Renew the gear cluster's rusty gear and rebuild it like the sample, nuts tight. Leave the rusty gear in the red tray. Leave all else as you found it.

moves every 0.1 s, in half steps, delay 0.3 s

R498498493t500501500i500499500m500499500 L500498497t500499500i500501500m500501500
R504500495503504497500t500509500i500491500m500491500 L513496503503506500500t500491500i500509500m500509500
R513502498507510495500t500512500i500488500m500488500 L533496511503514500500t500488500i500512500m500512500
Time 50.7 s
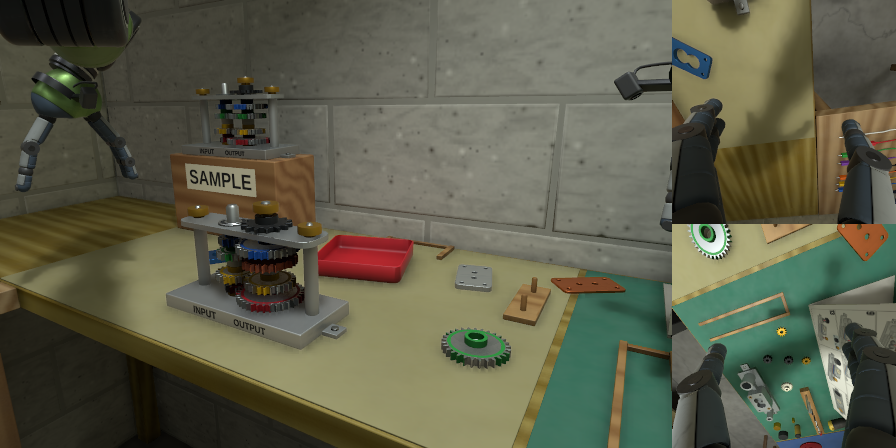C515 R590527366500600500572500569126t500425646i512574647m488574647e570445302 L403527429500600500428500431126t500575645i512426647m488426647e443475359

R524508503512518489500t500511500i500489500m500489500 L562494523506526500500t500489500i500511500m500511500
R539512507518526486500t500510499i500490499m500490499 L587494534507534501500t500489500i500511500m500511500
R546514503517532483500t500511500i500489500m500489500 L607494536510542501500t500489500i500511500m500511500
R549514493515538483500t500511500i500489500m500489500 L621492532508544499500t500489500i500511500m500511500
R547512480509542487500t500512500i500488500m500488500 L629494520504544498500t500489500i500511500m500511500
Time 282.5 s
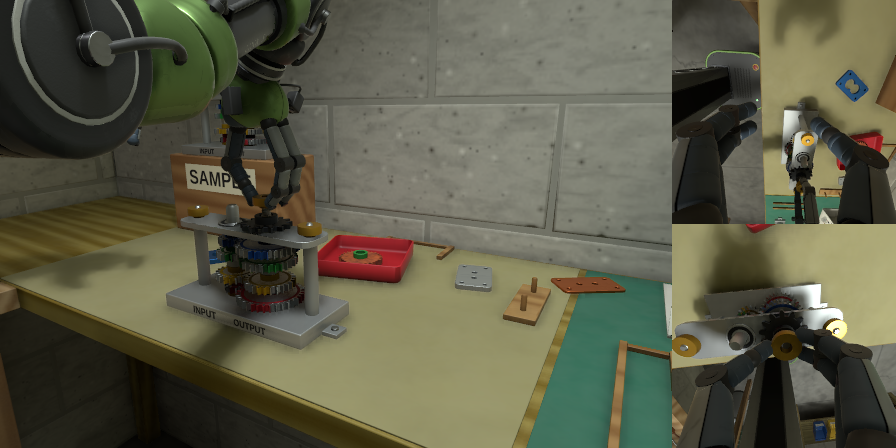C515 R477530398506600496584493447023t500481644i512521646m488520646e461494312 L421512416500600500557500582059t500539646i512462647m488462647e349492353

R498498499
hold
hold
hold
hold
hold
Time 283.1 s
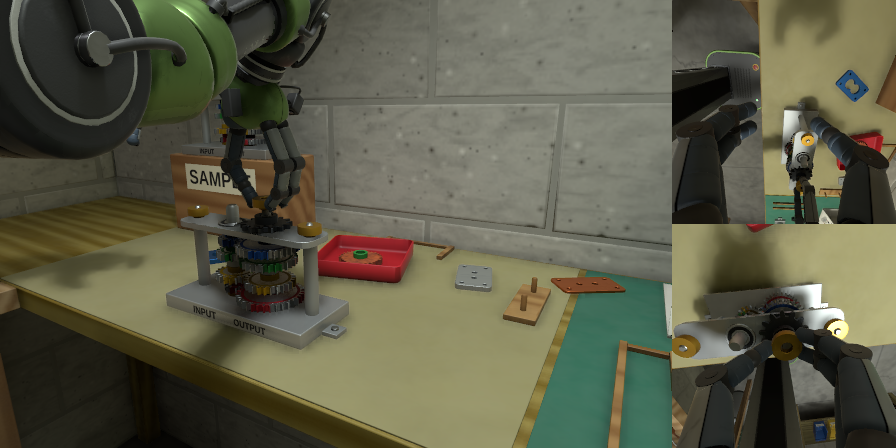C515 R477530398506600496584493447023t500481643i512521646m488521646e461494312 L421512416500600500557500582059t500539646i512462647m488462647e349492353

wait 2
Rt500521491i500478491m500478491
Rt500506498i500493498m500493498
Rt500499500i500501500m500501500
Rt500498500i500502500m500502500
Rt500497500i500503500m500503500
Rt500496500i500504500m500504500
Rt500492501i500506500m500506500
Rm500506500
Rt500495501m500503500
hold
R501500496t500497501i500502500m500501500
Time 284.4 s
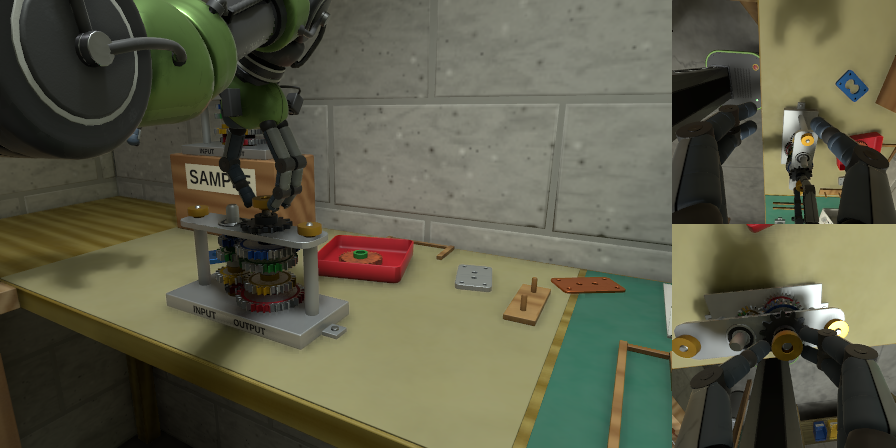C515 R477530398506600496584493447034t500475644i512526646m488526647e461494312 L421512416500600500557500582059t500539646i512462647m488462647e349492353

R509500492503500503500
R516498488505500507500
R520496486506500508500m500501500
R528496487506500508500
R543496493505500507500
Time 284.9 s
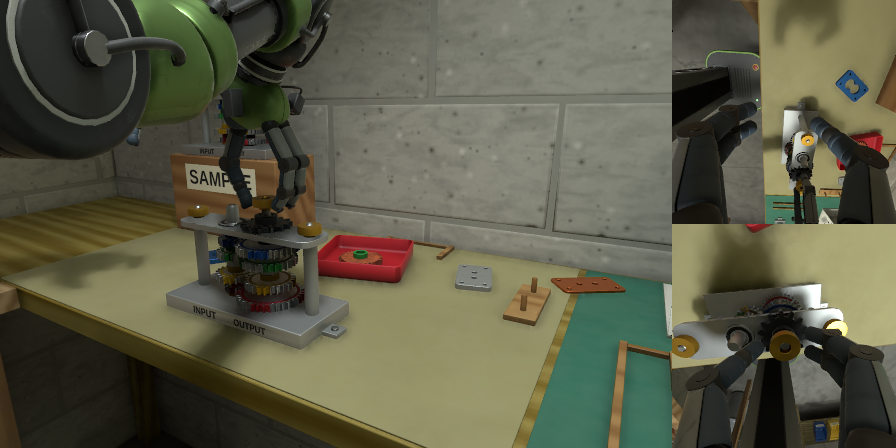C515 R478530397505600497585494447045t500468646i512530647m488530647e461494312 L421512416500600500557500582059t500539646i512462647m488462647e349492353

R559498499
R566500507t500507499
R555500504t500513498
R525500487t500516498
R487498470t500510499
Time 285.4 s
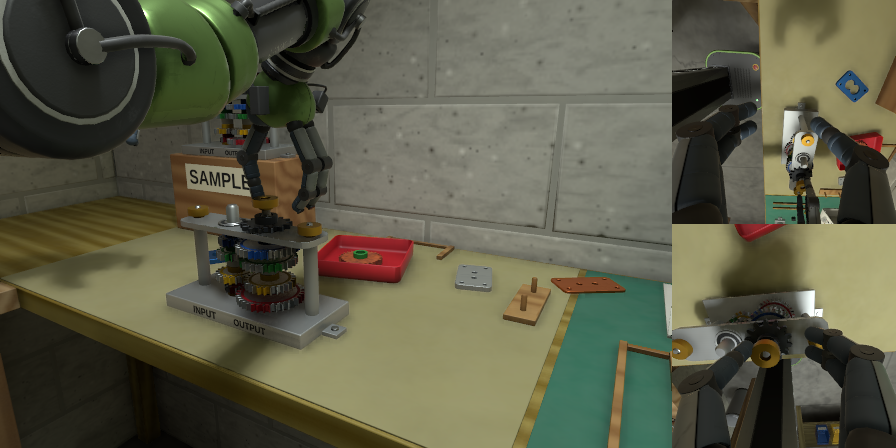C515 R485530397500600501585501447057t500456646i512531647m488531647e461494312 L421512416500600500557500582059t500539646i512462647m488462647e349492353

R456498459t500501500
R439500454t500496501
R431502458t500489502
R439504473t500481504 L494500500
R470504503t500477505
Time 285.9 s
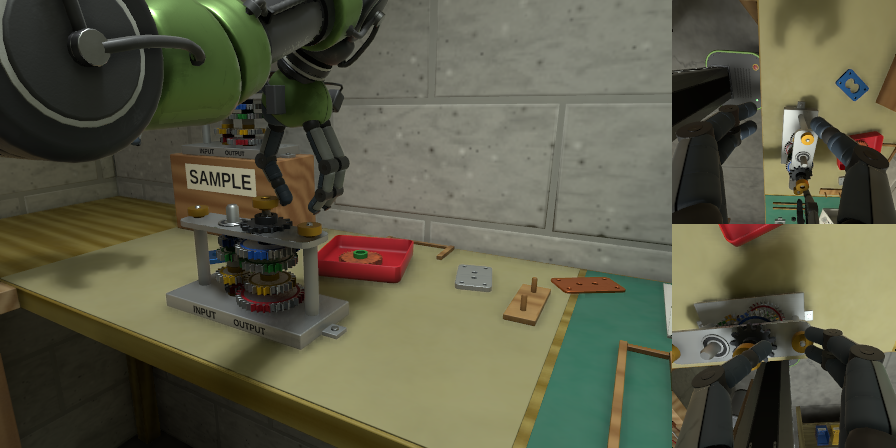C515 R488530393500600501584500446033t500481642i512531647m488531647e462494311 L422512415500600500557500582059t500539646i512462647m488462647e349492353

R507504528t500480503
R541502541t500495501
R559500544t500504500
R565500538t500511499
R557500521t500519499
